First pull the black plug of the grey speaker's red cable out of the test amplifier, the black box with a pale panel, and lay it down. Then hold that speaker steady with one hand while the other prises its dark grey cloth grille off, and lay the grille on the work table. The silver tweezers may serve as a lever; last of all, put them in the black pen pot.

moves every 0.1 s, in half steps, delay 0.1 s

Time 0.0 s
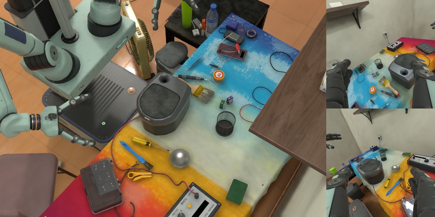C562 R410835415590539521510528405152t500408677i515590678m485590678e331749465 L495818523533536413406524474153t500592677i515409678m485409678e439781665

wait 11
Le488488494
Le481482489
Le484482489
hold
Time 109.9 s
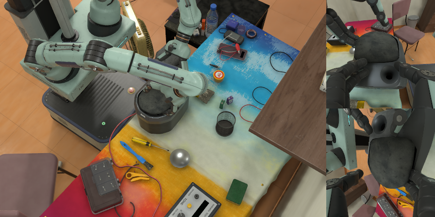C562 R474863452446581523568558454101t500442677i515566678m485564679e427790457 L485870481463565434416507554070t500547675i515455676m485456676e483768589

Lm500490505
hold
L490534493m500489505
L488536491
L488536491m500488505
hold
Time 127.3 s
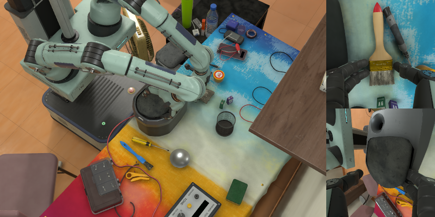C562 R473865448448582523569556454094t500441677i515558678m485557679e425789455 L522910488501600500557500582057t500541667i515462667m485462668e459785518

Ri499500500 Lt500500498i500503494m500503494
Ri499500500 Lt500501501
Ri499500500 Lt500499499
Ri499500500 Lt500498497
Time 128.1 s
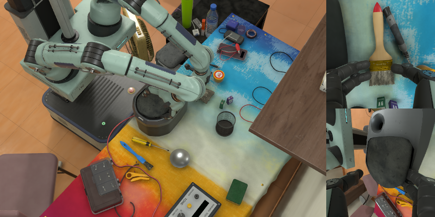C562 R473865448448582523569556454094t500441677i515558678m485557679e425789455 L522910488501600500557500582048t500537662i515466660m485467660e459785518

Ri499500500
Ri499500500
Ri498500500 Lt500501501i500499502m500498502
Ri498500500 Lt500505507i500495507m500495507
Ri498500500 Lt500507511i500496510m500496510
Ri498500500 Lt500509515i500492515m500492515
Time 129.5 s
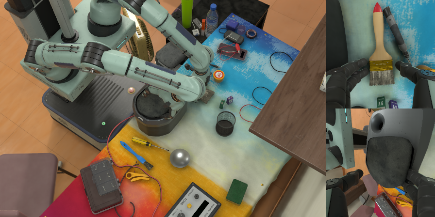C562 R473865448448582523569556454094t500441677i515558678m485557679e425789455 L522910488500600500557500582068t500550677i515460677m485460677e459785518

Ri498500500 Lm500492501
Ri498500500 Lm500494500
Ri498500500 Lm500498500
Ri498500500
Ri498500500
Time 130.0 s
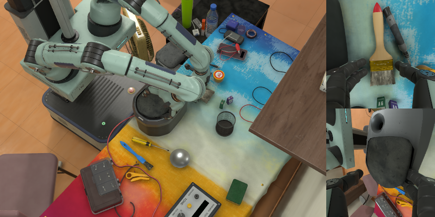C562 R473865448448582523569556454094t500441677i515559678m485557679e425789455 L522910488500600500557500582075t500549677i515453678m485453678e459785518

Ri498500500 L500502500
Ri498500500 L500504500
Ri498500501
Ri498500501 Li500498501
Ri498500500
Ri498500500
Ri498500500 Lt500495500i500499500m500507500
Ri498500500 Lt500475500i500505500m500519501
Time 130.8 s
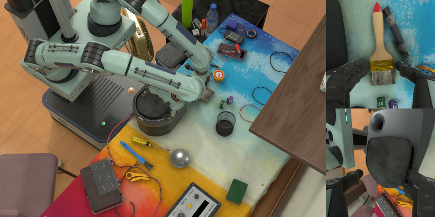C562 R473865448448582524569556454094t500441677i515559678m485557679e425789455 L522910488500600500557500582075t500549677i515453678m485453678e459785518

Ri498500500 Li500521500m500519501
Ri498500500 Lt500473499m500517502
Ri498500500 Lt500469495m500519501
Ri498500500 Lt500468494m500520500
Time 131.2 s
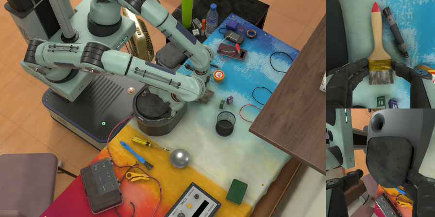C562 R472865448448582524569556454094t500441677i515559678m485557679e425789455 L522909488500600499557500582058t500539680i515458680m485459681e459784518

Ri498500500 Lm500521498
Ri498500500 Li500519497m500523497
Ri498500500
Ri498500500
Ri498500500
Ri498500500
Ri498500500m500500501
Ri498500500
Ri498500500 L496508498
Ri498500500 L496498498
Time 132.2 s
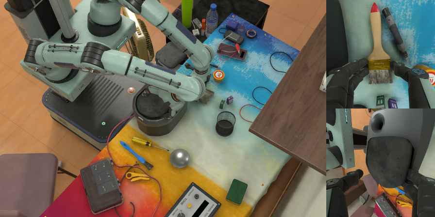C562 R472865448448582523569556454094t500441677i515559678m485557680e425789455 L522909488501600499557500582058t500536681i515456681m485458682e459784519

Ri498500500m500501500 L497484500
Ri498501500 L501460502503498500500
Ri498501500 L505434504500492500500m500525496
Ri498501500 L506412508500488500500
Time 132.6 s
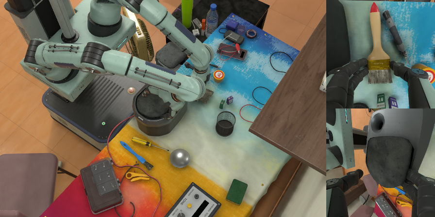C562 R472865448448582523569556454093t500441677i515558678m485556680e425789455 L522903488500600500556500583035t500523678i515464680m485467682e456781520

Ri498501500 L507398512500486500500m500507499
Ri498500500 L510392513501484502500m500502500e484456535
Ri498500500 L507424510501488502500
R500500500i498500500 L504468505
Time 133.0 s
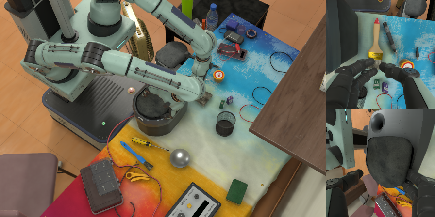C562 R472865448448582523569556454094t500441677i515558678m485557680e425789455 L524882491500600500547500588008t500507673i515475678m485480679e453772527

Ri498500500 L500498500
Ri498500500
Ri498500500
Ri498500500 L495506506500496500500t500532500i500482495m500476493
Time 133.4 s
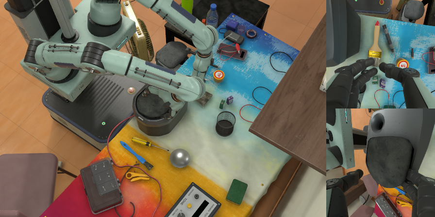C562 R473865448448582523569556454094t500441677i515558678m485556679e425789455 L524881491500600500546500589007t500507673i515475678m485481679e453772527

Ri498500500m499501500 L489516519500490500500t500534493i500485490m500480488
Ri498500500m499501500 L478532534500482500500t500525487i500491485m500486484
Ri498500500m499501500 L469550552500474500500t500506486i500502487m500500486
Ri498500500m499501500 L462560559500470500500t500496491i500508492m500507492
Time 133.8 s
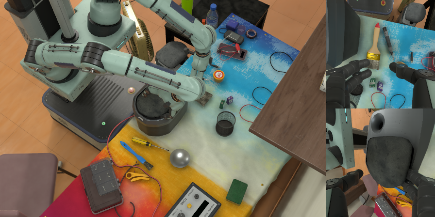C562 R473865448448582523569556454093t500441677i515558678m485556679e425789455 L521886496500600500538500593050t500537665i515464666m485464666e450771527

Ri498500500m499501500 L462564559500472500500i500510496m500509496
Ri498500500m499501500 L469564549500478500500t500497499i500508499m500506499
Ri498500500m499501500 L479558531500486500500t500496500m500506500
Ri498500500m499501500 L487550515t500494500m500503500
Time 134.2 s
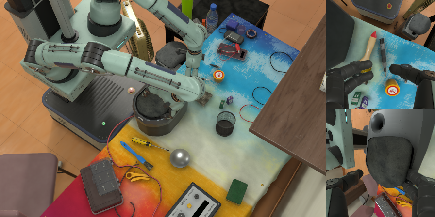C562 R472865448448582524569556454093t500441677i515558678m485556679e425789455 L514899507500600500520500598037t500532658i515474660m485473660e450771526

Ri498500500m499501500 L492540506t500503501i500502499m500502499
Ri498500500m499501500 L497526502t500495497i500507497m500507497e512510496
Ri498500500m499501500 L498512501t500498500i500501500m500501500e508502501
Ri498500500m499502500 Lt500494498i500502499m500503499
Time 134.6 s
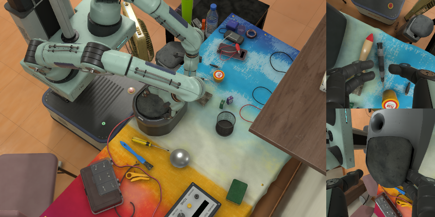C562 R472865448448582523569556454093t500441677i515558678m485556679e425789455 L512906508500600500519500598027t500527657i515479658m485478659e452774524

Ri499500500m499501500 Lt500499501i500497501m500497501
Ri499500500m499501500 Li500498501
Ri499500500m499501500 L500500500
Ri499500500m499501500 L500508500m500499501
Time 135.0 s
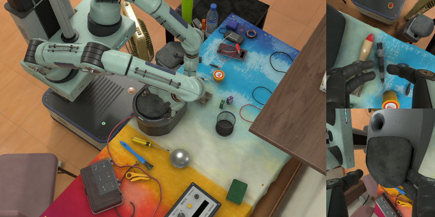C562 R472865448448582523569556454093t500441677i515558678m485556679e425789455 L512907508500600500519500598028t500526658i515476660m485476659e452774524

Ri499500500m499501500 L502516499
Ri499500500m499501500 L502522499
Ri499500500m499501500 L500522497
Ri499500500m499501500 L499522498
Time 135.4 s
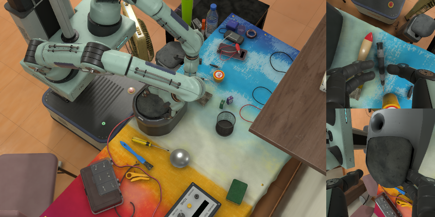C562 R472865448448582523569556454093t500441677i515558678m485556679e425789455 L513911508500600500519500598028t500526658i515476660m485476660e454776523

Ri499500500m499501500 L499518498
Ri499500500m499501500 L500512500
Ri499500500m499501500
Ri499500500m499501500
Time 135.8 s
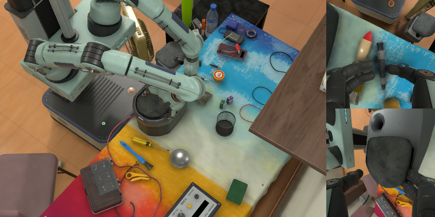C562 R472865448448582523569556454093t500441677i515558678m485556679e425789455 L512913508500600500519500598028t500526658i515476660m485476660e455777522

Ri499500500m499501500 Li500499500
Ri499500500m499501500
Ri499500500m499501500 L500500500
Ri499500500m499501500 L500502500
Ri499500500m499501500 L500506500
Ri499500500m499501500 L500508500
Ri499500500m499501500 L500500500
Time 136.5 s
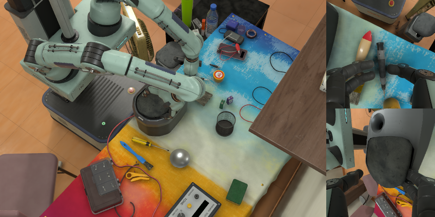C562 R472865448448582523569556454094t500441677i515558678m485557679e425789455 L513914508500600499519501598028t500526658i515476659m485476660e455778522

Ri499500500m499501500
Ri499500500m499501500 Li500500501
Ri499500500m499501500 Li500500501
Ri499500500m499501500
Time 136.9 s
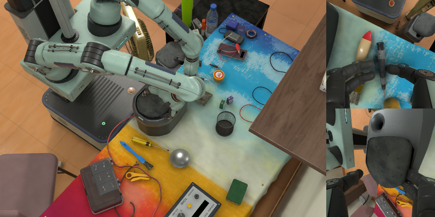C562 R472865448448582524569556454094t500441677i515558678m485556679e425789455 L513913508500600500519501598029t500526658i515476660m485476660e455778522

Ri499500500m499501500
Ri499500500m499501500
Ri499500500m499501500
Ri499500500m499501500 L500502500
Ri499500500m499501500
Ri499500500m499501500
Ri499500500m499501500
Ri499500500m499501500
Ri499500500m499501500
Ri499500500m499501500 L503500500502498499500
Ri499500500m499501500 L508498501t500495498i500504498m500504498
Ri499500500m499501500 L513496500t500489495i500509496m500509496
Ri499500500m499501500 L516498501t500483492i500514494m500514494
Ri499500500m499501500 L513502500i500512495m500512495
